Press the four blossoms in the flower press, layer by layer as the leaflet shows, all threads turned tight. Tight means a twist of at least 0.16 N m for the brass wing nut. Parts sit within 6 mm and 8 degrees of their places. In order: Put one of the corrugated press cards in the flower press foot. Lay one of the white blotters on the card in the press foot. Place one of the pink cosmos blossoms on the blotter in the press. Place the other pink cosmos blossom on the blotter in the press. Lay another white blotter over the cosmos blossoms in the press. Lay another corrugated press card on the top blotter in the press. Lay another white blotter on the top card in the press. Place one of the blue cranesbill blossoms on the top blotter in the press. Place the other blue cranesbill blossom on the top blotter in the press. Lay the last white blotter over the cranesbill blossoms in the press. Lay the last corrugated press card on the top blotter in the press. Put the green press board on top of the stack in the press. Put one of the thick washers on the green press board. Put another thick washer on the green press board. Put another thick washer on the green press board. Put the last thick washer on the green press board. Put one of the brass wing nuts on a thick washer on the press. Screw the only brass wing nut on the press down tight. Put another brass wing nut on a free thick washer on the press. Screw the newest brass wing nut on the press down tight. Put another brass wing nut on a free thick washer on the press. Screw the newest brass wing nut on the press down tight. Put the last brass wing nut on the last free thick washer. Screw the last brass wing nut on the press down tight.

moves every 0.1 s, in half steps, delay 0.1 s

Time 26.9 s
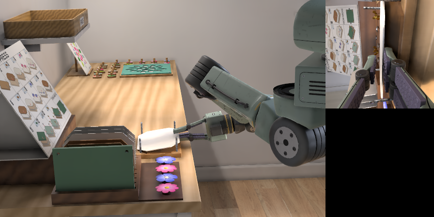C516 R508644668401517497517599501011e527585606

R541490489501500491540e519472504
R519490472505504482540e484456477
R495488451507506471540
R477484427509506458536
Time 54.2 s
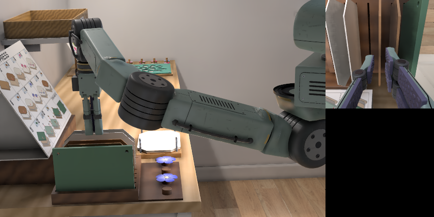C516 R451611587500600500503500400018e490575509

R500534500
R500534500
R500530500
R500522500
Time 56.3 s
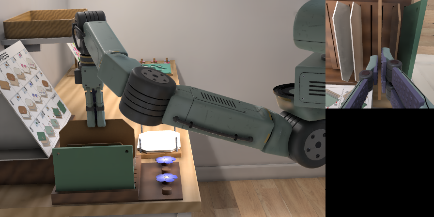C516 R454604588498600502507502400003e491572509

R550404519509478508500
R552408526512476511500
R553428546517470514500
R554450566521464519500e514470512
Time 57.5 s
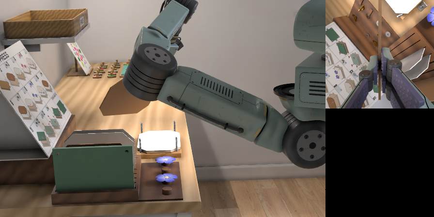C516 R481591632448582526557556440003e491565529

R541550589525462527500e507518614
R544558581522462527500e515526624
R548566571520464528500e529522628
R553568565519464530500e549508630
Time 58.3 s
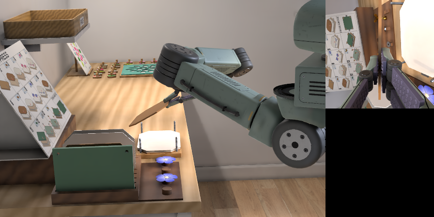C516 R502617663412547507546588491003e505572581

R527536528510482514500e561502563
R519522518506488509500e543494536
R510512507502494504500e520498516
hold
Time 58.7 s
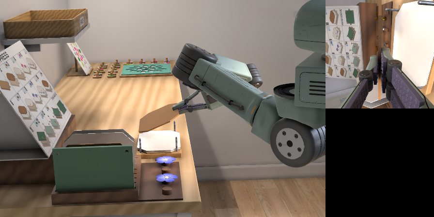C516 R507624668407538498538593501003e517575595

hold
R500512500501500503500
R502526501500500507500
R502538501499500512500e513514516
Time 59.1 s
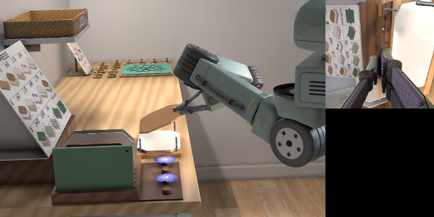C516 R507625668407536498536593502003e518575596

R500540500499500512500e513516516
R500540500500500510500e512518515
R499540502499502509500e512520515
R499534502499502509500e513514513
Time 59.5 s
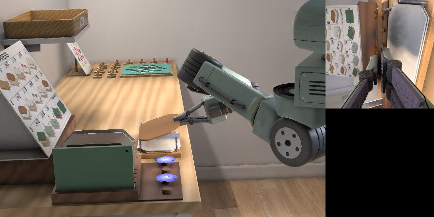C516 R507634668404528498528596501003e521579600

R500526500500500510500e514510512
R501522498500500510500e515510513
R501522498500500510500e515510513
R500520500499500509500e515510513
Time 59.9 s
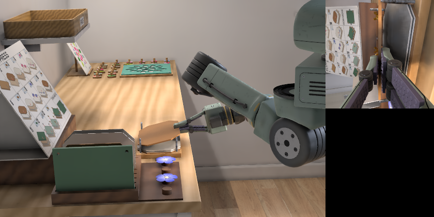C516 R507640668402520498520598501003e525583604

R500516500499500509500e515510513
R500510500
hold
R500500500
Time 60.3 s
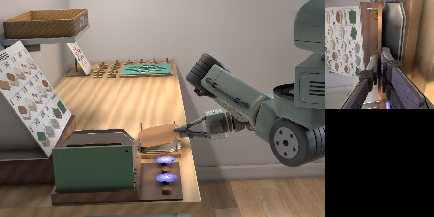C516 R507643668401516498516599500003e527584605

hold
R500500500500500500510
R500500500500500500507
hold
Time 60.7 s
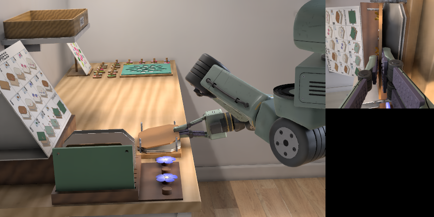C516 R507642668401516498516599500012e527584605

hold
hold
hold
R519498501e518492510
R536494500500500500505e531482514
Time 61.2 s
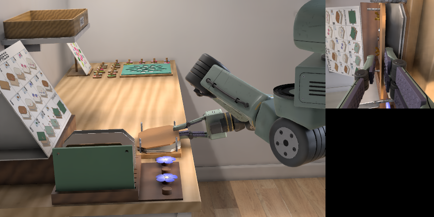C516 R507643668401516498516599500013e527584605

R544488499498502499500e531478511
R535486495495506497500e516474501
R505480486490514490500e484456477
R472474476482522483500e456434448
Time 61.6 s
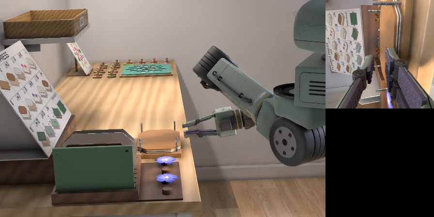C516 R515640668402518501518598497018e532579607

R447470464475528476500e423426414
R437464457469536471500e396440383
R435460453467538470500e383460360
R434460451468538469500e386486348
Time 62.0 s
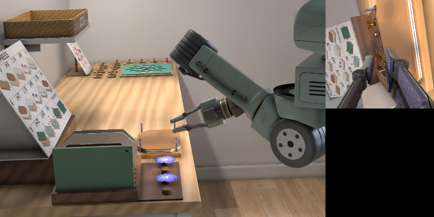C516 R502632659411540520533589469018e511564583

R434460448468538469500e397504338
R435462443468536469500e412528341
R432460437466536468500e425552347
R431462434466534465500e446552362
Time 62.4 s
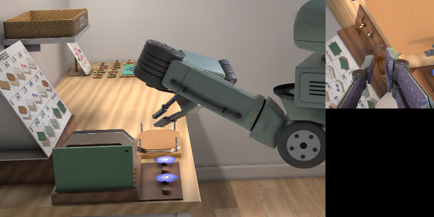C516 R489624647430565529540569440018e492569549

R431462431466534465500e472530382
R432464432466534468500e488514407
R432466432466536468500
R429468430466538465500
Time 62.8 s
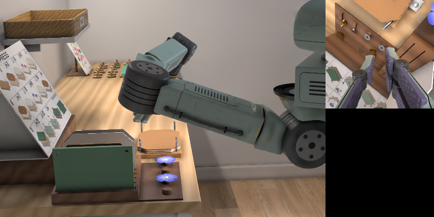C516 R476616634453585526537545419018e488573532

R431470431468538466500
R426472431468538466500
R431474434471536468500e502492511
R438478441473532472500
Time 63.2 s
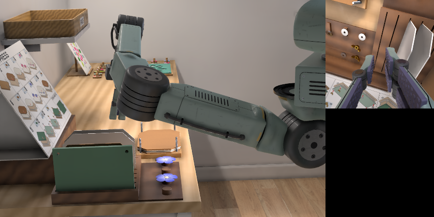C516 R461610619483598514520517403018e487575525

R448486452477526477500
R462502467482520483500
R479516481490512490500
R490524490
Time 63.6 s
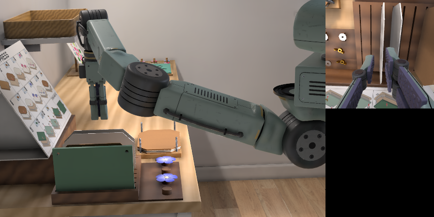C516 R451608610500600501504501400018e488574530

R497518498
R500506500499500502500
hold
hold
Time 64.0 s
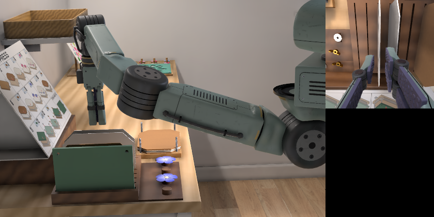C516 R451611609501600500503500400018e487576530

R500512500
R500524500
R500532500
R500534500
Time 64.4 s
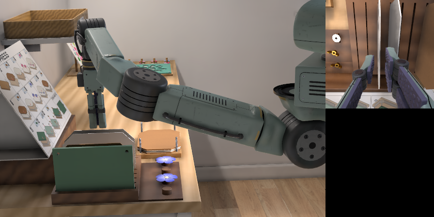C516 R451614609500600500503500400018e487577530

R500530500
R500522500
R500512500
hold
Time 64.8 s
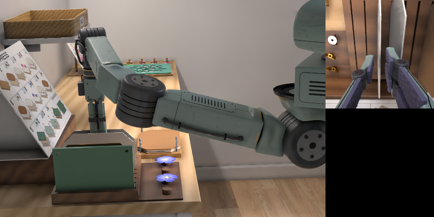C516 R451620609500600500503500400018e486580528

hold
R500498500500502500482
hold
hold
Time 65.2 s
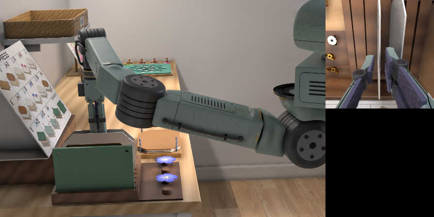C516 R451620609500600500502500400015e486580528

hold
hold
hold
hold
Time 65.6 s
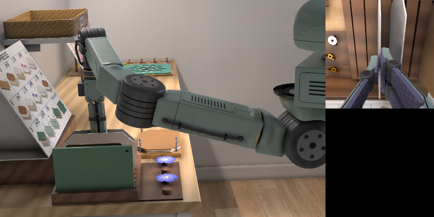C516 R451620609500600500502500400001e486580528

hold
R500478500
R502456501499498502500
R505442506501496506500
R510442517505490511500
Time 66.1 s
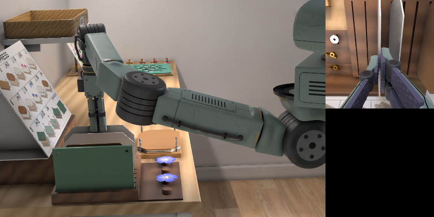C516 R451616609500600500503500400001e486578529

R522458532513482521500
R531476547520476531500
R535486555526470537500
R539488560527468538500
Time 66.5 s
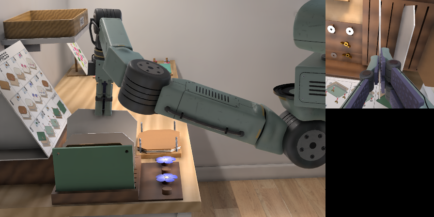C516 R455607615485599507514509401001e488572527

R545492562529466536500e499502504
R550496565532464531500e495510521
R555504572537460528500e497508537
R560508572538458523500e493520556
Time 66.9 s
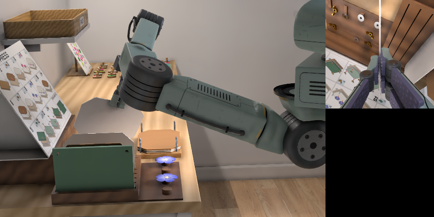C516 R464605629456588520532536412001e489570528

R561514570538460519500e494526569
R561518573540460515500e502514579
R564520570539458517500e513504591
R568524568538456519500e525498609
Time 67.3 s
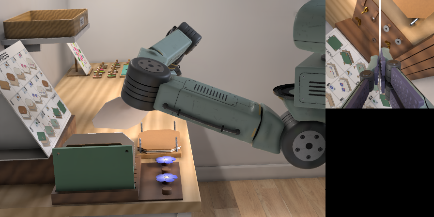C516 R477608644437573526547563438001e489573542

R572532566533456522500e540494622
R570536560529456525500
R572542554526456525500
R568544546521458522500e576512627
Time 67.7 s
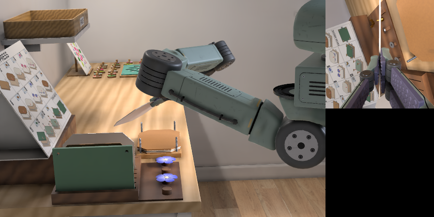C516 R494615659417553517549584476001e500575575

R559538538517464521500e584496608
R546526529513472516500e579486580
R534522521509480511500e560496558
R521514515507488507500e537502535
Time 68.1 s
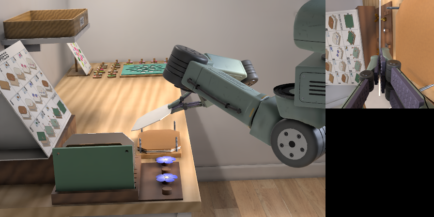C516 R505622667408539500539592498001e516574594

R510508507503494502500e516504516
hold
hold
R506500499498496499500e513492506
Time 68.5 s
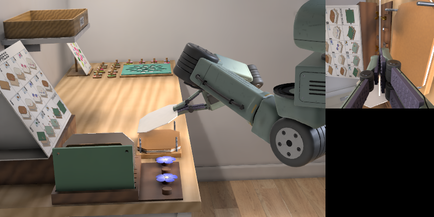C516 R507624668407537497537593501001e518575596

R510504500497492501500e526490515
R509518501498494506500e524500519
R502536501498498511500e516516518
R498546499499500512500e512524518
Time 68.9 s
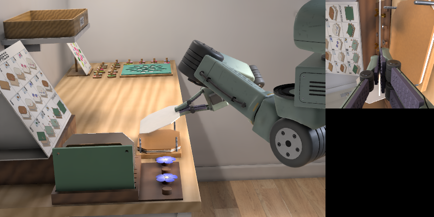C516 R508626668407535493535594501001e523575600

R500548500499502512500e512526518
R500538500499502512500e513518516
R500532500499500512500e516516516
R500526500499500512500e516516516
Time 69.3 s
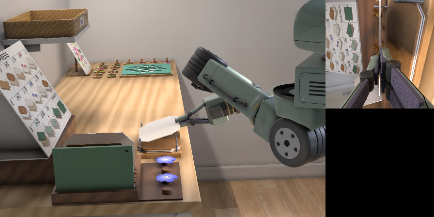C516 R508635668404527494527596500001e525579603

R500526500499500512500e519512515
R500524500500500510500e519512515
R502520501500500510500e517514514
R500510500e509510508
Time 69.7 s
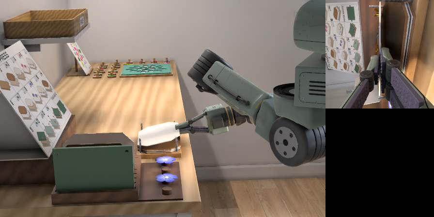C516 R508640668402519494519598500001e529582606

Re503500502
hold
hold
R500500500500500500510
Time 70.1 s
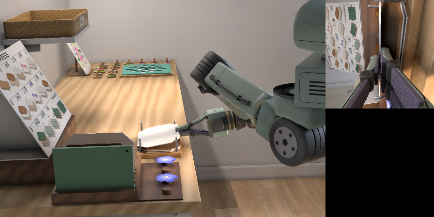C516 R508642668402517494517599500001e530583607

R500500500500500500505
hold
hold
hold
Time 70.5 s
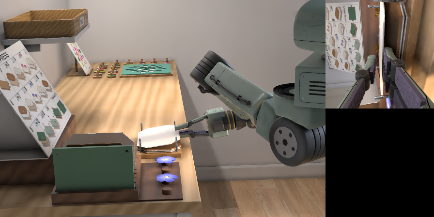C516 R508642668402517494517599500011e530583607

hold
R519498501e515492506
R536494500500500500540e528484509
R542490495501500496540e523480506
R535490485501500488540e504472493
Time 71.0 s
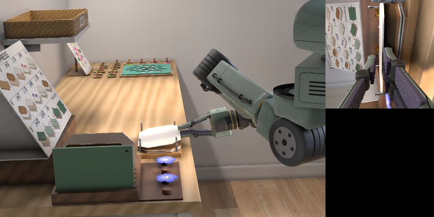C516 R513641668402517494517599501013e534580608

R515490467502502475540e471458471
R498490450503502463540
R486490432504502452536
R482492420503502446500
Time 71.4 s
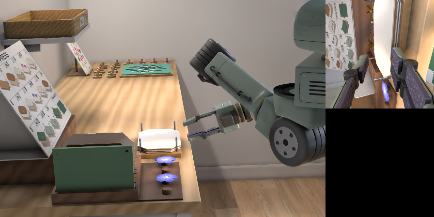C516 R516639662406533496533594502041e528573602

R478496408501500445500e395462378
R474498403499500444500e389490364
R469500399499502444500e389516350
R469500397500502447500e401534343
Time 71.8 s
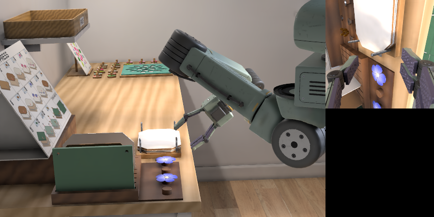C516 R512638643426567498567574502068e507564578

R469500397500500450500e424536342
R467498395499500448500e443534335
R468496398499500451500e462538339
R469494399501498452500
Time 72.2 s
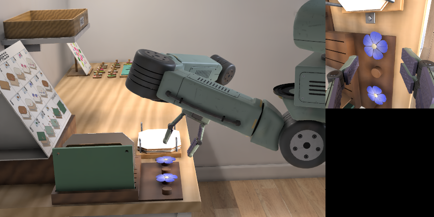C516 R505638621456590499590544501068e490571543

R469490399501498452500
R470490405500498457500e508530367
R475498423502498465500
R481508443501498474500
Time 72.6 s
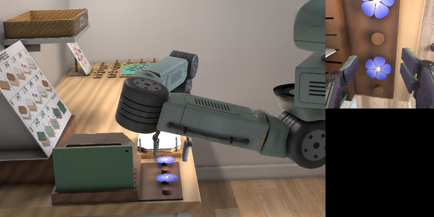C516 R499636601487599500599513502068e488579512

R490518469500498486500
R496524485499500494500
R501516496
hold
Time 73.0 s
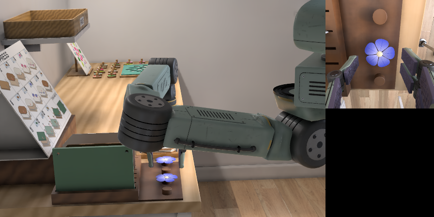C516 R497639592500600501600500502068e489584502

hold
R500516500
R499530502
R499532502
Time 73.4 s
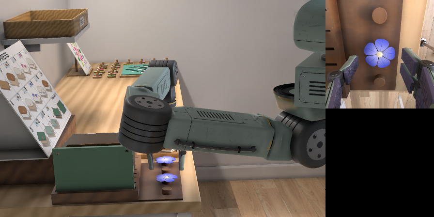C516 R497641592500600500600500502068e489585502

R500526500
R501518498
R500512500
hold
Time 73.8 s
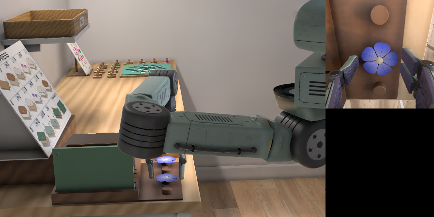C516 R497647592500600500600500502068e489588502

R500502500
R500500500500500500488
hold
hold
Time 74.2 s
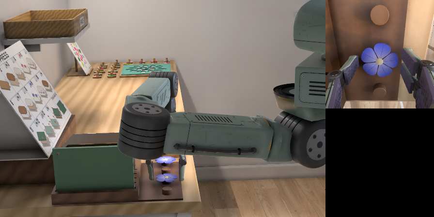C516 R497647592500600500600500502067e488588502

hold
hold
hold
R501482503
R499464509500498500500
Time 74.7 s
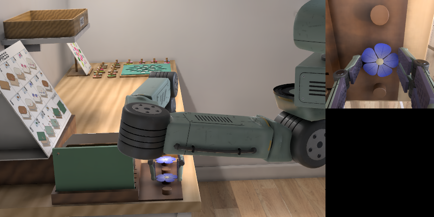C516 R497647592500600500600500502057e488588502

R494456534501496498500
R489460563501494498500
R486464585501492498500
R484468595500490500500
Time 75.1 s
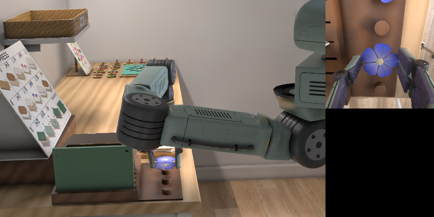C516 R496639599501600501600499505057e487584509

R483472600500490500500
R485478601502492501500
R487484605502494501500
R490492604502494501500
